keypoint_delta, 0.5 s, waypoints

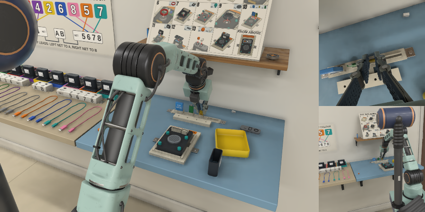R 173 535 955, 22 86 47, 90 1 -43, 14. Base. Camera 578, 0 48 88, 100 1 0

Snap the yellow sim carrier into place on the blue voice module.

R500491500513500494487499506 B500500500
